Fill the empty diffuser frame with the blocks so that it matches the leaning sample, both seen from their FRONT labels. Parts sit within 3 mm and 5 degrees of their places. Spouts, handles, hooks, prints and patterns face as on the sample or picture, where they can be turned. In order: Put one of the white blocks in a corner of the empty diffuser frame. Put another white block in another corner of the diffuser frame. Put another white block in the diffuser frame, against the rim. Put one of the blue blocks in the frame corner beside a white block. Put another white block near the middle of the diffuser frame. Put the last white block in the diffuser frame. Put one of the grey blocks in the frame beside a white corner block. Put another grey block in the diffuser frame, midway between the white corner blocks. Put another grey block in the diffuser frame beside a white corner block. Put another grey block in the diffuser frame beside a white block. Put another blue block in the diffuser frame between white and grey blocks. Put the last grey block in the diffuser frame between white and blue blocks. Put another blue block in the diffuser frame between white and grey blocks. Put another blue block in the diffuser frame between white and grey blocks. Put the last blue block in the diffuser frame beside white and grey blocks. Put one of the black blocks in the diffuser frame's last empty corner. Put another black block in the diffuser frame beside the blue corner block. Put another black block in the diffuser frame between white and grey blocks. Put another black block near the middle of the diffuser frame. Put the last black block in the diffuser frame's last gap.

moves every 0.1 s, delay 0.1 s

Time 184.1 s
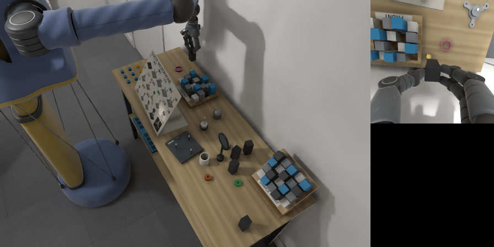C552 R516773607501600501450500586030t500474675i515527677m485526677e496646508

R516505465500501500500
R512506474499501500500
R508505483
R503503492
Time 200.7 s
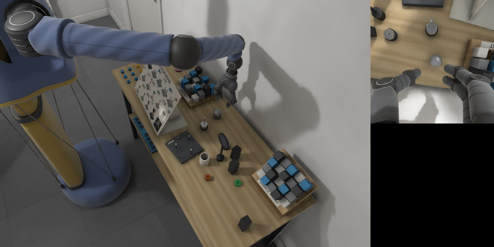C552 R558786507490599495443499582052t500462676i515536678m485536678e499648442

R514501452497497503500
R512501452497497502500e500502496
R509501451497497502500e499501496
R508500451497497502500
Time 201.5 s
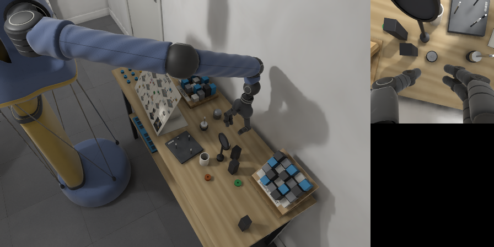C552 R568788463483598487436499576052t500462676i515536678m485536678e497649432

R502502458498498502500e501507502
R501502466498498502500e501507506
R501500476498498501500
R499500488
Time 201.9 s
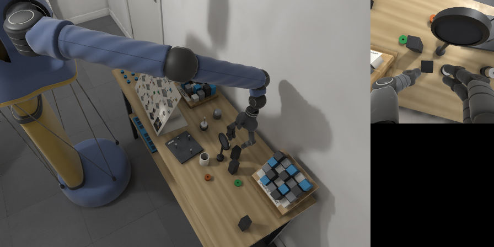C552 R570790444480597484433499574052t500462676i515536678m485536678e496650429

R499497496
hold
hold
hold
hold
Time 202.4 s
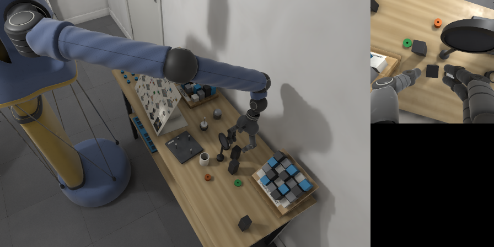C552 R570790441480596482432499574052t500462676i515536678m485536678e496650428

R498509501
R498518501500501500500t500503500i500497500m500497500
R498519501t500505499i500496499m500495499e502526512
R498513501t500502500i500497500m500498500
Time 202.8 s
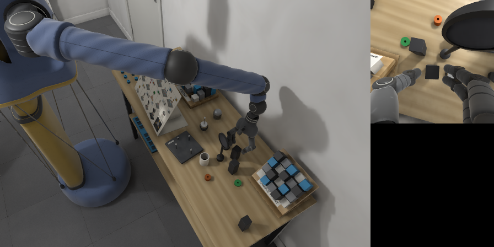C552 R570796441479596482433499574049t500463676i515535678m485535678e497654430

R498508501t500506499i500495499m500495499
R498503501t500499501i500500501m500501501
R498501500m500501500
R498499500
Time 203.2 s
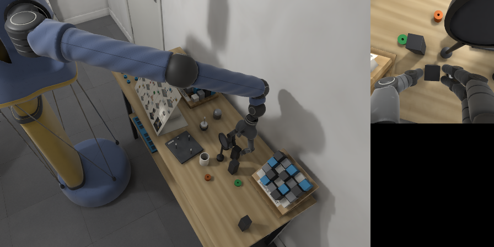C552 R570800441479596482433499574043t500467676i515532678m485532678e497658431

Rt500499500
Rt500505500i500495500m500495500
Rm500495500
Rt500505500i500494500m500495500
Rt500505500i500494500m500495500
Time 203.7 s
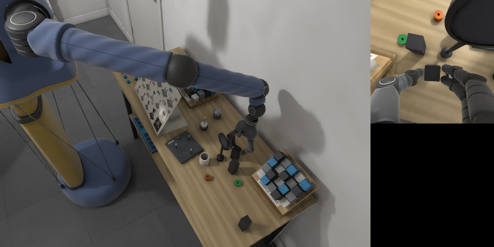C552 R570800441479596482433499574039t500468677i515530678m485530678e497658431

Rt500505500i500494500m500495500
Rt500501500i500499500m500495500
Rt500505498i500496498m500497499
Rt500514495i500489496m500491497
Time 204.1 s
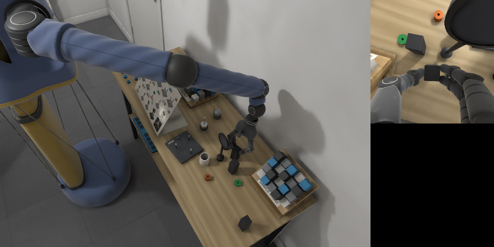C552 R570800441480596482433499574033t500471677i515527679m485527678e497658431

Rt500524491i500482494m500484494
Rt500525490i500481494m500482494
R498496501
R498489502i500481494m500482494
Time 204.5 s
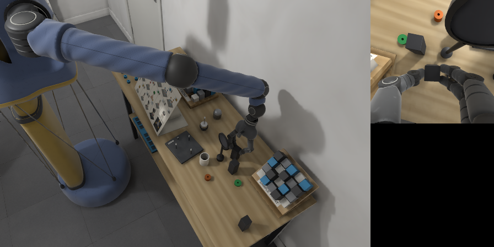C552 R570800441479596482433499574030t500473676i515526678m485526678e497658431

R497480505
R496471514500501500500
R495466524
R493471535500502500500
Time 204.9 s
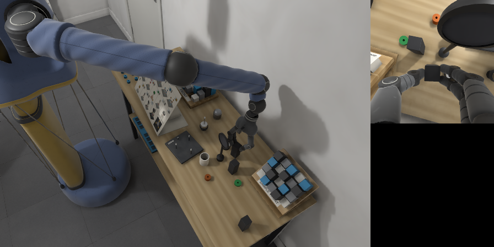C552 R570793444480596483433499575030t500473676i515526678m485526678e496653429

R490478543499503501500
R487483548499503501500
R485485549500502500500
R482487547501502500500
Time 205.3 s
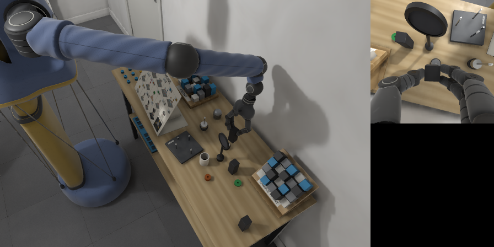C552 R566783462479596482436500577030t500473676i515526678m485526678e497648433

R479487546500503501500
R477487546500503501500e505494521
R476488546501503501500e504494519
R475489545501503500500e502497518
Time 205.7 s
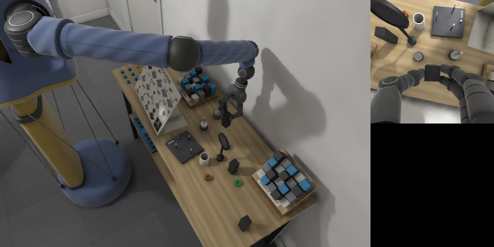C552 R558778482478596483439500579030t500473676i515526678m485526678e499644438

R473492544500503500500e504492522
R471493543500503501500e504491523
R471492543
R468497542501502501500
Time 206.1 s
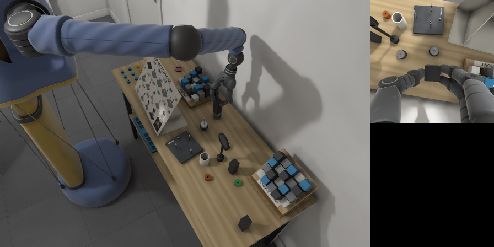C552 R547774502478596484443500582030t500473676i515526678m485526678e500639446

R469495541501503500500
R469494541500503500500e502500519
R469494542500503500500e502490528
R469494543500503501500e502491529
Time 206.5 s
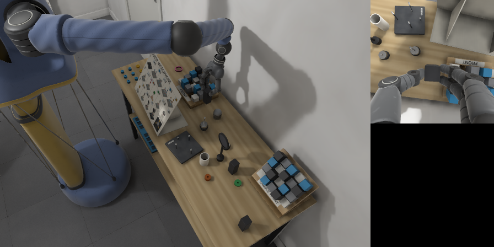C552 R534773521477596485446500584030t500473676i515526678m485526678e501639452

R469495543501503501500e502499527
R471499539501503500500
R475499534500502500500
R479500527500502501500
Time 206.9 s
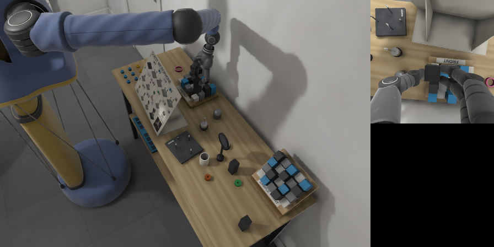C552 R521772539477596487449500586030t500473676i515526678m485526678e501637463

R485499519
R491498510
hold
hold
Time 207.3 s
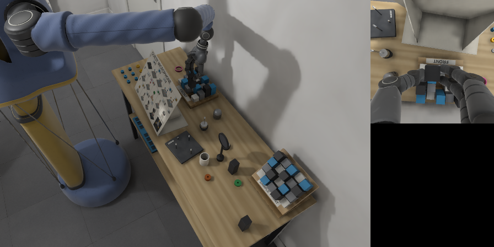C552 R514772548476596487451500587030t500473676i515526678m485526678e502639469

hold
R499502502501501500500
R499507503
R499518502500501500500
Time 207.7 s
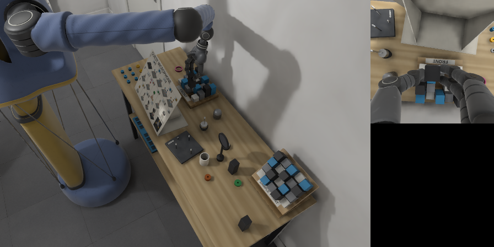C552 R514773548476596488451499587030t500473676i515526678m485526678e502639468

R499528501
R498531501e501519510
R499528501
R498523500
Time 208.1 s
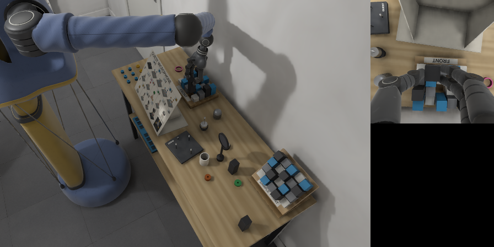C552 R515784549475596488452499588030t500473676i515526678m485526678e502646471

R498519500
R498513500
R499508501
R499506501
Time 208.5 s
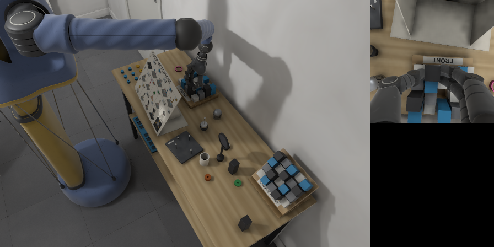C552 R514793549475596488452499588030t500473676i515526678m485526678e502652473

R498506500
R499506500
R499505501
hold
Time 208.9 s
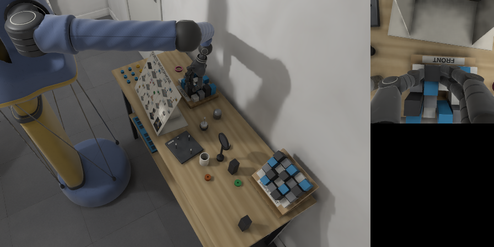C552 R515797549475596488452499588030t500473676i515526678m485526678e502655474

hold
hold
R499500500t500512496i500490497m500490497
Rt500501500i500499500m500499500
Rt500499500i500501500m500501500
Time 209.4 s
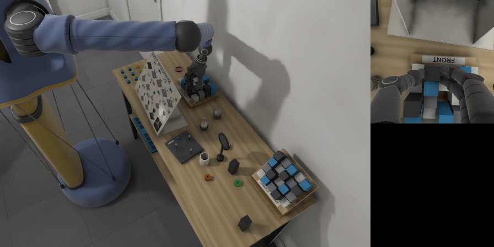C552 R515797549475596488452499588030t500473676i515526678m485526678e502655474

Rt500498500i500503500m500503500
Rt500497500i500504500m500504500
hold
hold
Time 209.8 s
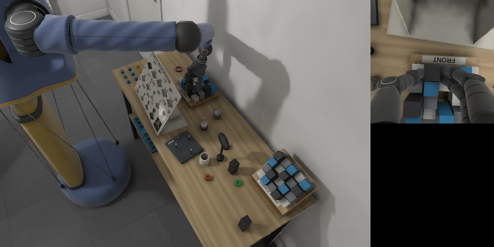C552 R515798549475596488452499588036t500470676i515528678m485529678e502655474

Rt500499500i500502500
R498492501t500494500i500506500m500506500
R498480500t500494500i500506500
R500471492
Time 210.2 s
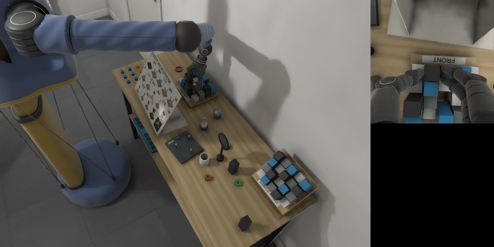C552 R514796549475596488452499588042t500468676i515532678m485532678e502655474

R503466479500500499500t500497500e501477477
R506468466e500477467
R507474455501500499500e497481458
R508480450501500499500e495485455
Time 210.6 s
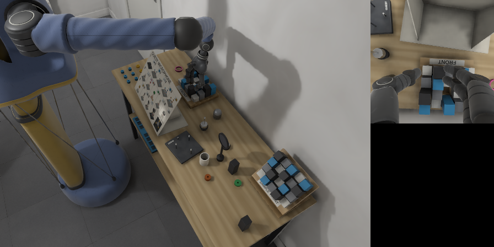C552 R516783540477597488452499588052t500462676i515536678m485536678e502645462

R509481450500500499500e494487455
R508481450500500499500e492487455
R508481450500500498500
R508482450500500498500
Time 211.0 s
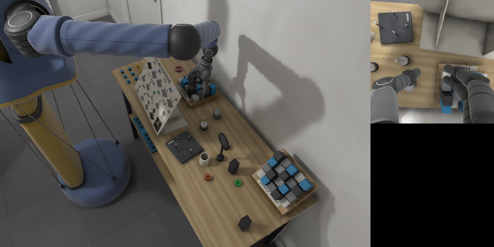C552 R521775517479597490452498588052t500462676i515536678m485536678e499637440

R509481450501500498500
R509481449e485489458
R508481449500500499500e484489461
R508480450500500498500e483491463
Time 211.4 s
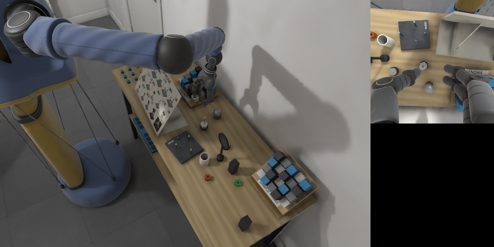C552 R525767494482598492452498588052t500462676i515536678m485536678e492632419

R508481450500500498500e481495461
R509482450500500498500e480497462
R509484449500500498500e480498465
R509487448500500498500e480498468
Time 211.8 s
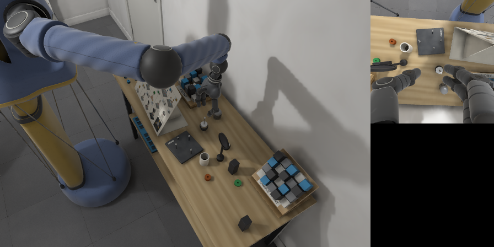C552 R529760472485599493452499588052t500462676i515536678m485536678e482628400

R509491448500500498500e479501468
R509494448500500498500e479505469
R509496447500500498500e480506472
R509498447500500498500e481506475
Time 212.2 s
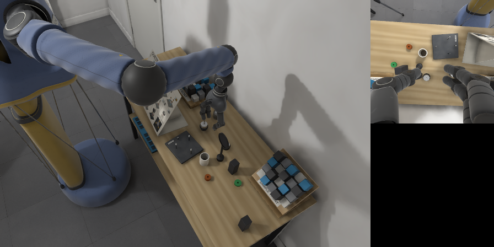C552 R534756448487599495452499588052t500462676i515536678m485536678e472628384

R509499447500500498500e481508476
R510502448500500498500e483510479
R510509449500500498500e486511483
R511515451500500498500e490511488
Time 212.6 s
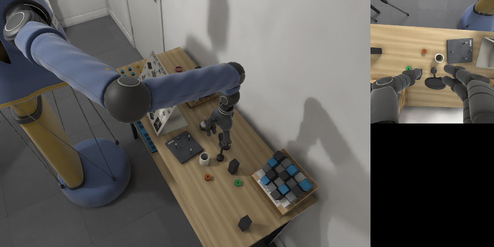C552 R539757424490599496452499588052t500462676i515536678m485536678e463632372

R513519453500500498500e491517489
R514520454500500497500e494519492
R514521454500500497500
R516520454501500497500
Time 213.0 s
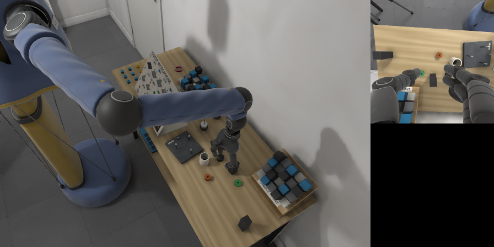C552 R545766402492600497452499588052t500462676i515536678m485536678e458638367

R517520454
R517521455500500497500
R519521457e513511511
R520521457500500497500e518510518
